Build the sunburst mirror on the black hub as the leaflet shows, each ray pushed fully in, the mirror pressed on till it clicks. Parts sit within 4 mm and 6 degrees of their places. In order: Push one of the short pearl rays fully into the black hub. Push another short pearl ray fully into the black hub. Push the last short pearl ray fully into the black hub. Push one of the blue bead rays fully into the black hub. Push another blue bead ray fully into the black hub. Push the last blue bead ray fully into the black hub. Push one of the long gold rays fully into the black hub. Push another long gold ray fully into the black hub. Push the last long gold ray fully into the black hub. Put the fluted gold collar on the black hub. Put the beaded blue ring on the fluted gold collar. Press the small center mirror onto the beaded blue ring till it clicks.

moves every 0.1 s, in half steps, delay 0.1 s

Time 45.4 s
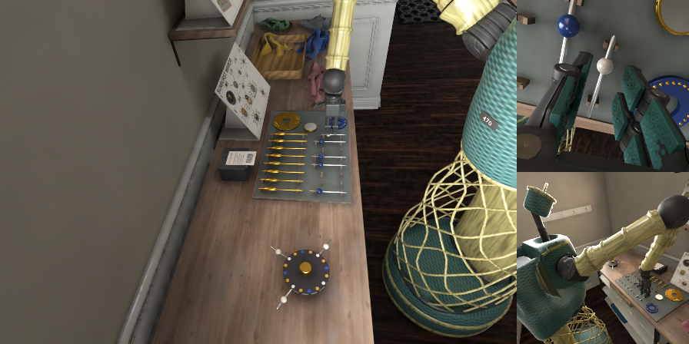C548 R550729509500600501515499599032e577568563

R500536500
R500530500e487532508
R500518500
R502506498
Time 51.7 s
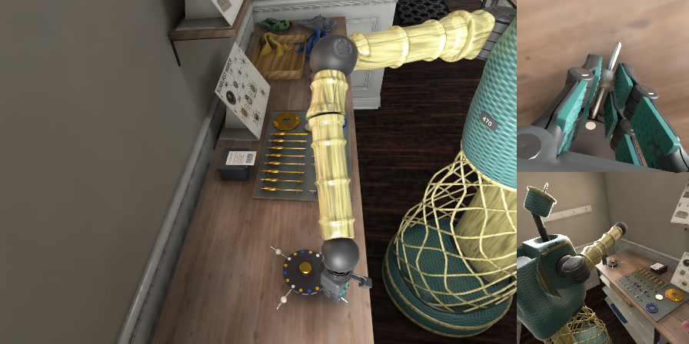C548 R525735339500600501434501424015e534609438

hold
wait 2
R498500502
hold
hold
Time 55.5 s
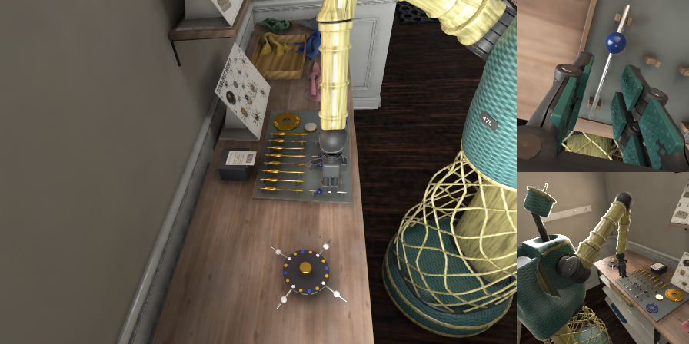C548 R536729432500600500516500599030e547557468

hold
hold
hold
R500506498
R500514500
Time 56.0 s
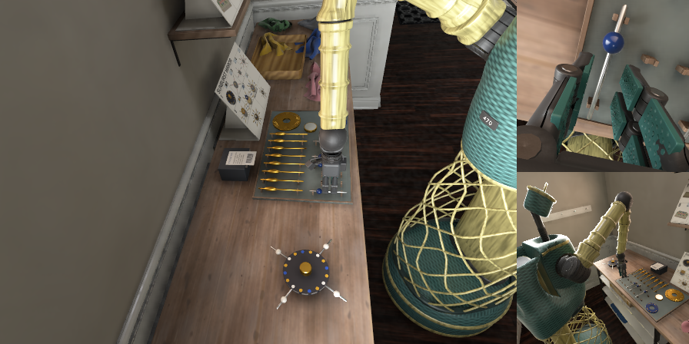C548 R536729432500600500516500599030e547557468

R502526500
R502536500
R502530500
R500518498
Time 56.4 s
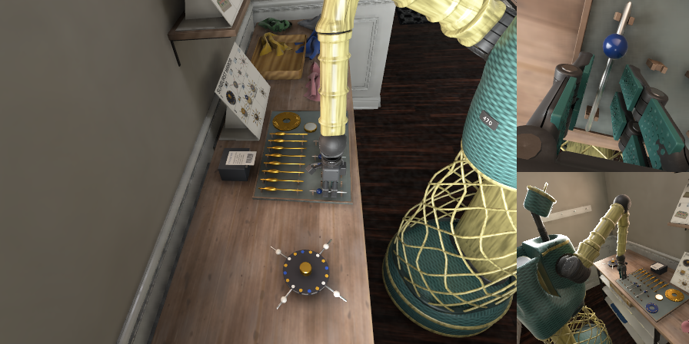C548 R537736432501600500516500599030e545561460

hold
hold
R500500502500500500470
hold
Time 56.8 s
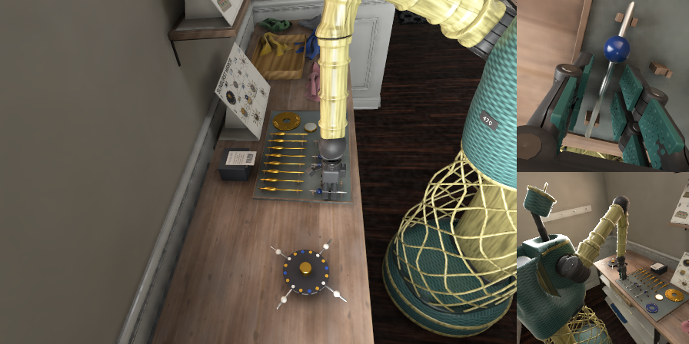C548 R537737432500600500516500599030e545562459

hold
hold
hold
hold
hold
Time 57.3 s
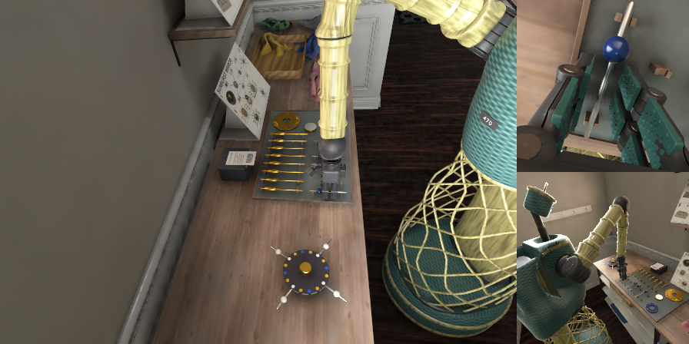C548 R537737432500600500516500599009e545562459

hold
hold
hold
R502490500
R502478500e506486528
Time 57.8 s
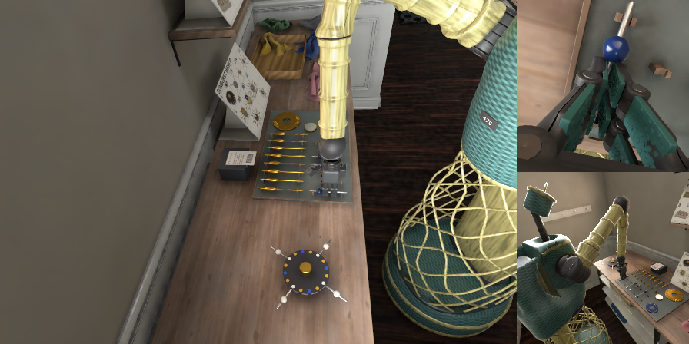C548 R537736432500600500516500599005e546561460

R500456498e511474553
R499438496500496500500e517462568
R501438490500486500500e515466567
R504452481500476500500e509482553
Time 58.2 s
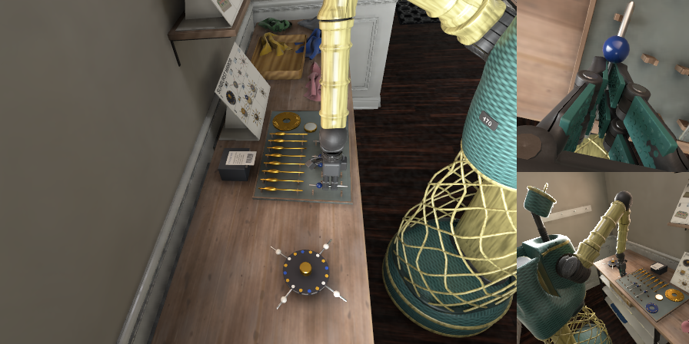C548 R537724431500600500511500599005e549554472

R504476467502460500500
R504492455502444500500
R504500449500434498500
R505500447498432498500e481530510
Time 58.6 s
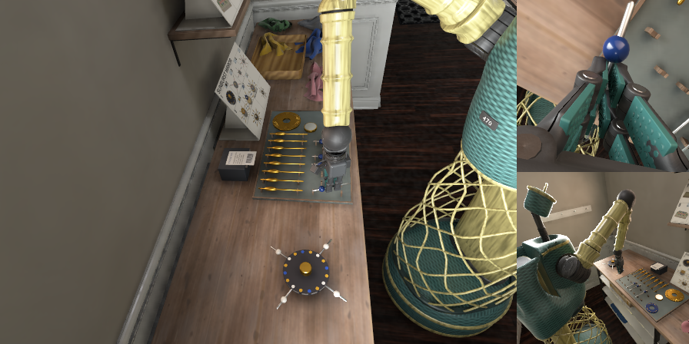C548 R537721422500600501471499596005e547557476

R505500447498430500500e482530504
R505500445500430502500e482530498
R507500445500430500500
R507500445498430500500
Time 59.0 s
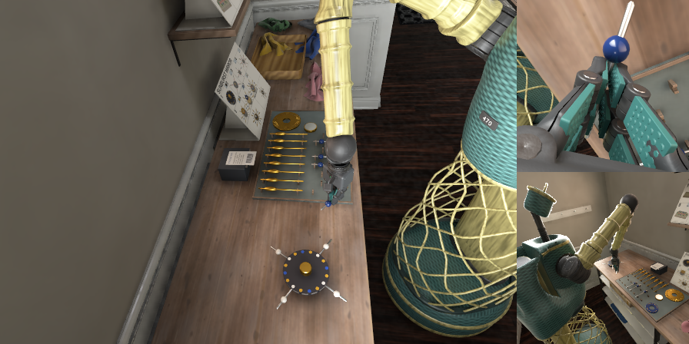C548 R539721410500600501426499567005e543563476

R505500445498430500500
R505500447500430500500e484530488
R505500445500430500500e483534490
R505500445498430500500e486530486
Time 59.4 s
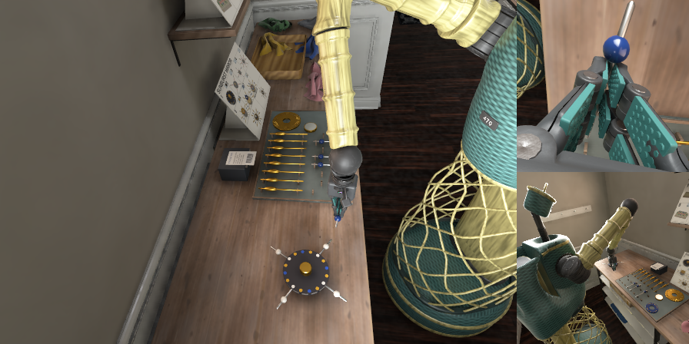C548 R540721398500600501402500519005e540570473

R507500447498428500500e488530481
R507500447500430500500e488530481
R505500447500430500500e489530479
R503500445500430500500e489530477
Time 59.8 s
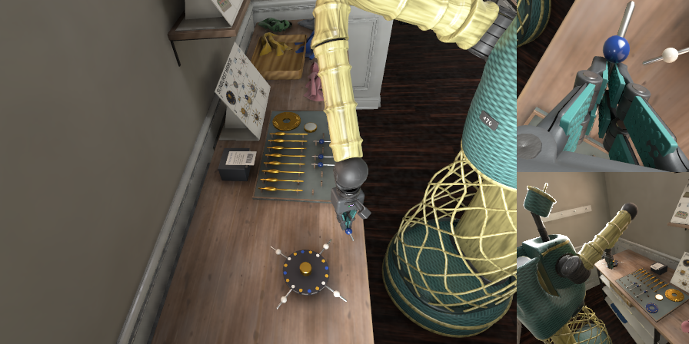C548 R541721386500600501406500465005e537576468

R505500445500430500500e489530477
R507500445498430500500e491530475
R507500447498428500500e493530475
R505498447500428500500e492530473
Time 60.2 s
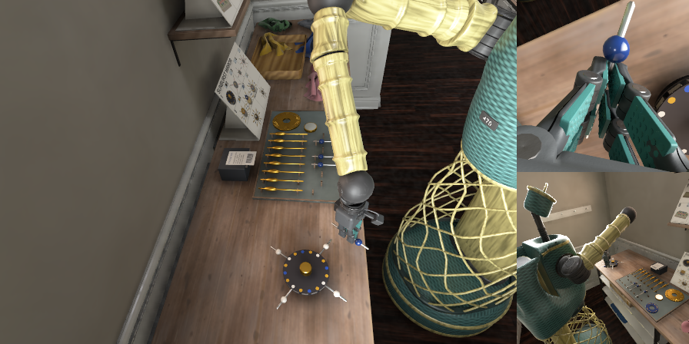C548 R542721374500600500438500421005e535583463

R505500445500430500500e492530473
R505502447498432500500e494530470
R506510451498436500500e494532472
R505520459500444502500e496536466
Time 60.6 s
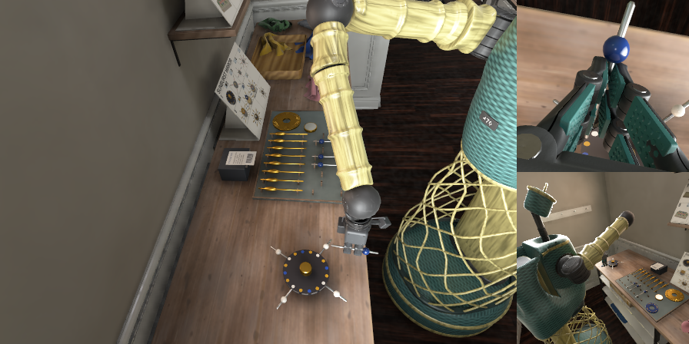C548 R543722362500600500486501401005e534590456

R502536471500462502500
R502548482498478500500
R497548492498488500500
R492540497
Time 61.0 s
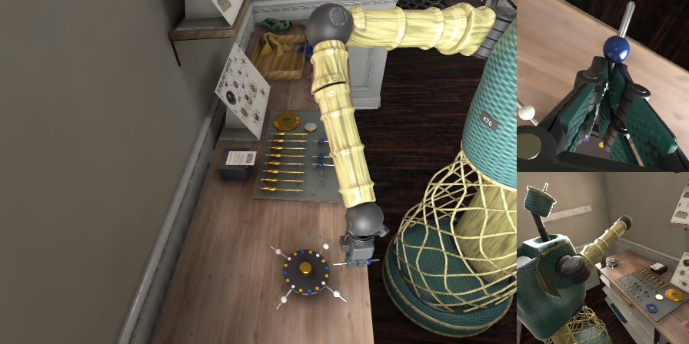C548 R543732358500600500507500400005e533598450

R492524499e496520499
R494510501e496514502
R496502501
hold
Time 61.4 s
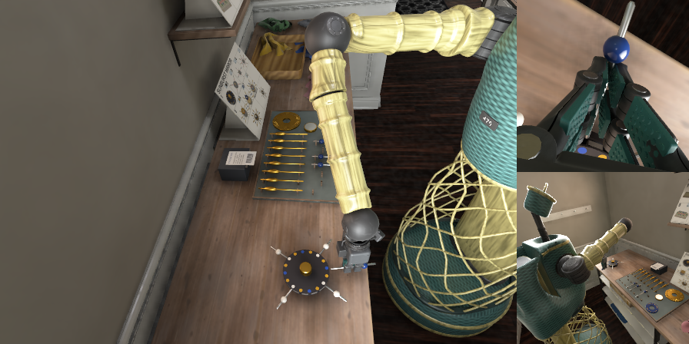C548 R541735358500600500507500400005e532601450

hold
R498500500
R494500501
R488498500
R480498499
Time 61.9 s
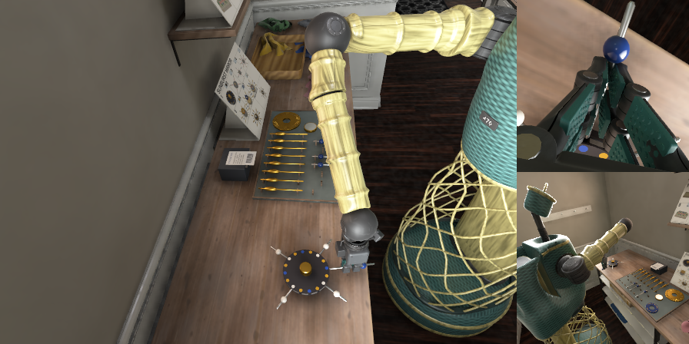C548 R540735358500600500507500400005e532601450

R471500498
R467500498
R469500498
R475500497
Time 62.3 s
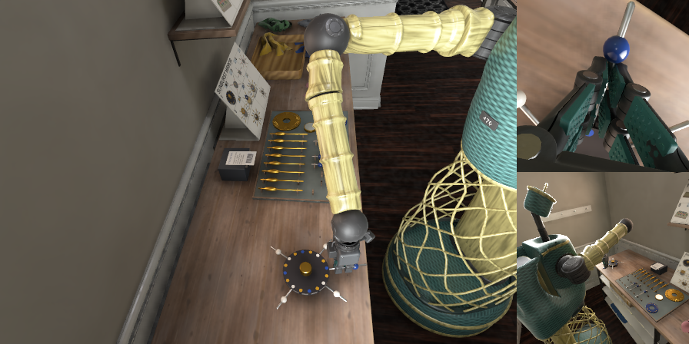C548 R533735357500600500507500400005e531602451

R484500498e497510506
R492500499
hold
R496500499
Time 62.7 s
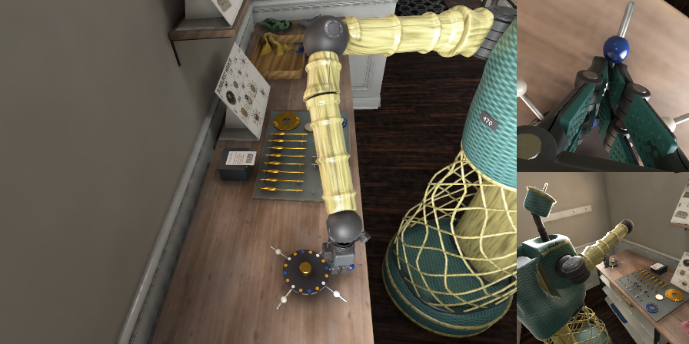C548 R532735357500600500507500400005e531604452

hold
hold
R496500501500500500523
hold
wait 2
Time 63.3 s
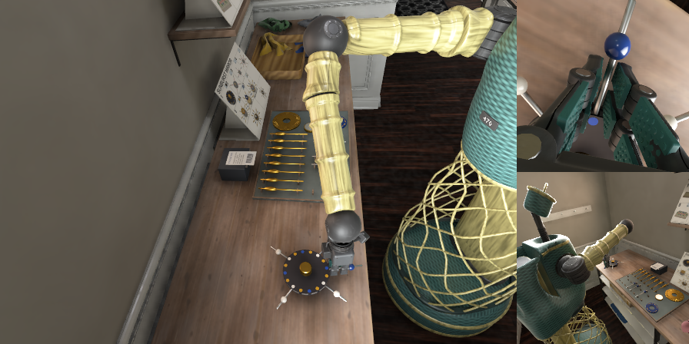C548 R531735357500600500507500400029e531604452

R504494499
R502486500
R500468500
R500446502500502500500
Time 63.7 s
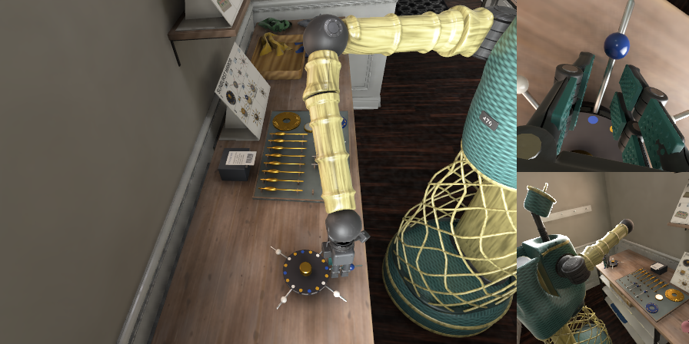C548 R531733357500600500507500400029e531601453

R501440510500510500500e505460522
R503456524500522500500e504466528
R503478542500538500500e503468536
R506494560500554500500e503468540
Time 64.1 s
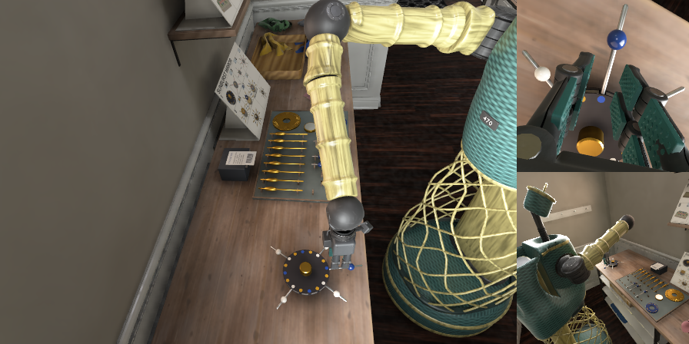C548 R532722361499600500494500400029e532593459

R507502574500564498500e504466546
R508504580500570498500e506466546
R508504580502572500500e508466543
R508506580502572500500
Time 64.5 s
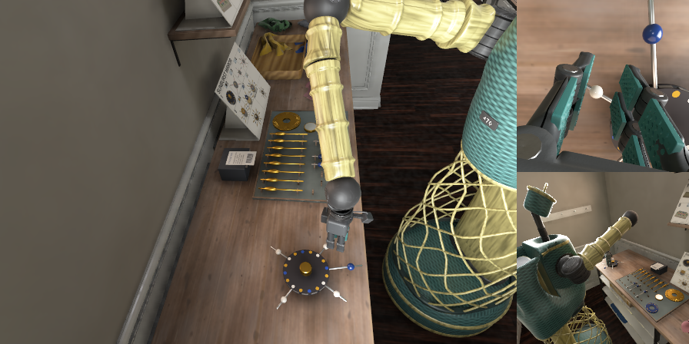C548 R533723377500600500447500415029e534585469

R506506580500572500500
R506504580500572500500e510470545
R508504580502570498500
R508506580502570498500
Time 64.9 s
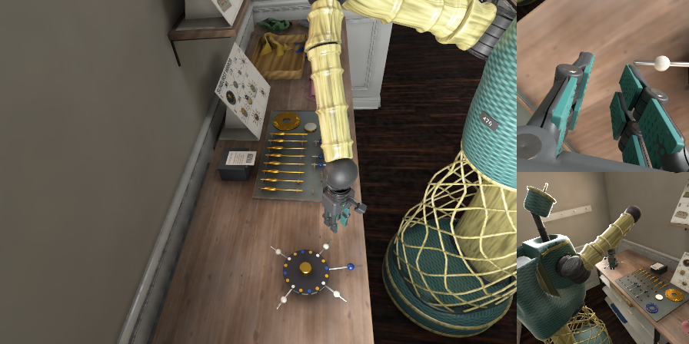C548 R535724395500600500410499456029e536578479

R508506578500572500500e514468534
R508504578500572500500e513474539
R508504580502572500500e513476539
R508506580502572500500e513478541
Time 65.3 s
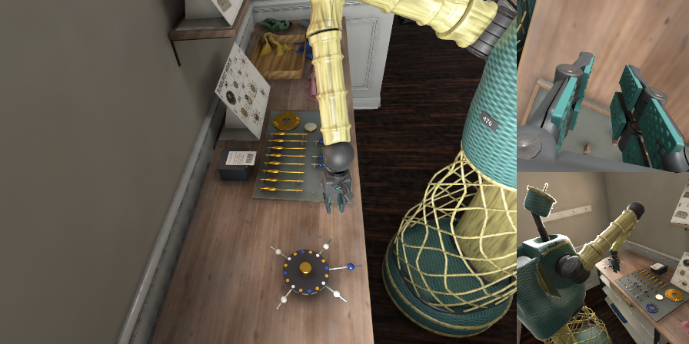C548 R537725413500600500400500510029e539571487

R508506578500570500500
R508504580500572500500
R508504580502572500500e515482540
R508506580502570498500e514488547
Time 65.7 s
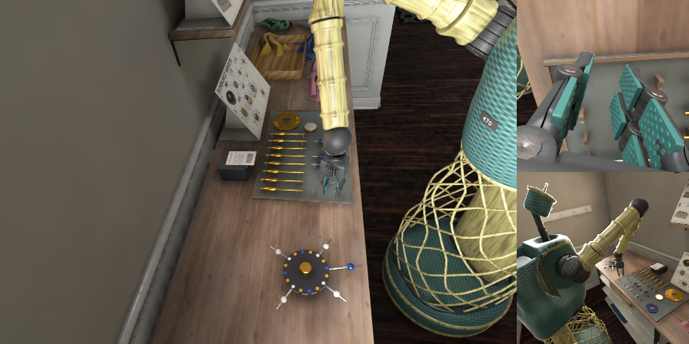C548 R539726431500600500420500561029e543567497

R506506580502570500500e514490549
R506504578502572500500
R510504577500570500500
R508504578500570500500e520496560
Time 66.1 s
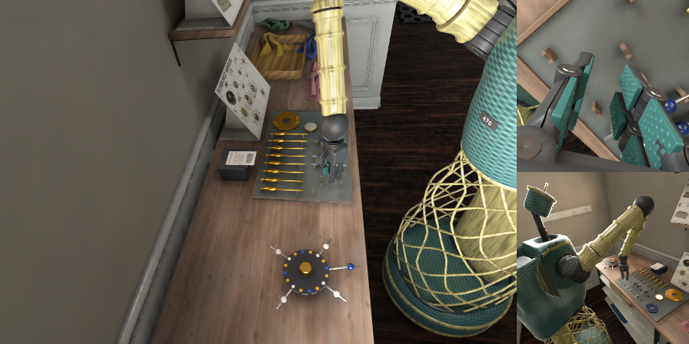C548 R540728448500600500464500593029e546564508

R507504572502564500500e518504564
R508506561502554500500
R503504542500540500500
R501500522500522500500
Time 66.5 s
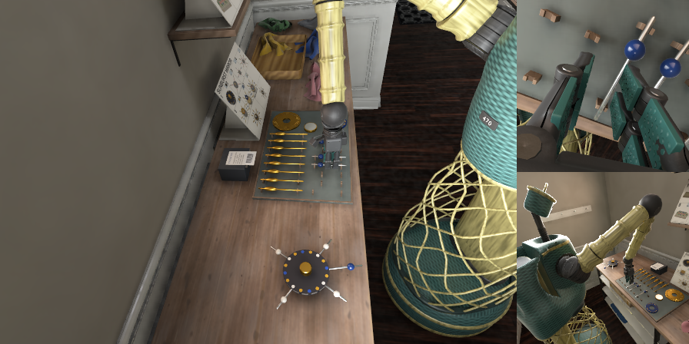C548 R542729463500600500509500600029e550565521

R501500508502508500500
R502500502502502500500
hold
hold
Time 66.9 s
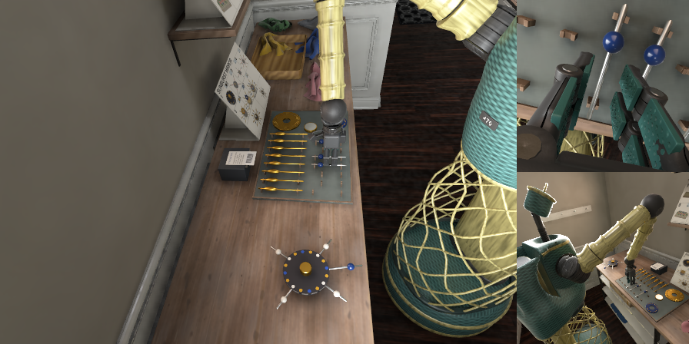C548 R542729465500600500516500599029e551565521

R500506498
R500514498
R500526500
R500534500
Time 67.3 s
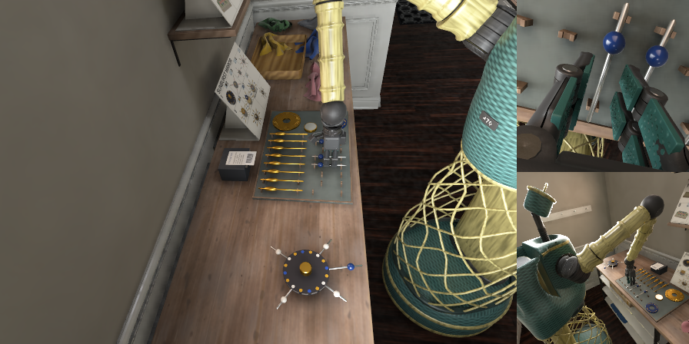C548 R542732465500600501515499599029e549568520

R502530500
R502518500
R500508500
hold
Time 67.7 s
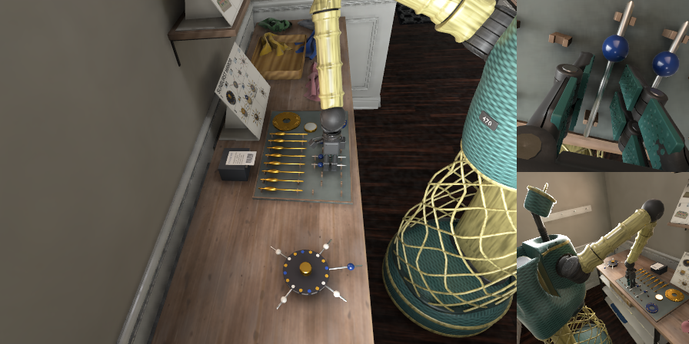C548 R542737465500600501515499599029e546572519

hold
R500498500500500500471
hold
R502500498
hold
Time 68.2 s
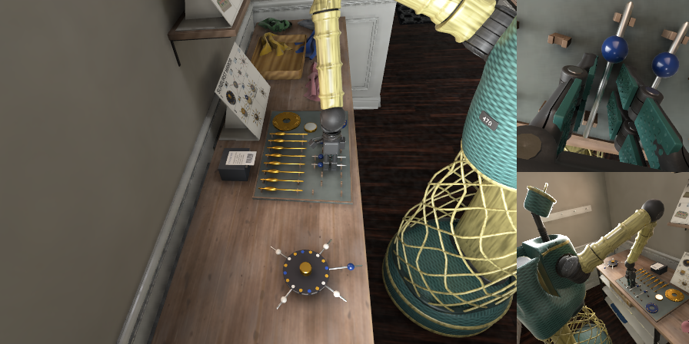C548 R542737465500600500515500599005e546572519

hold
R500500500
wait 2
R500490500
R500478500
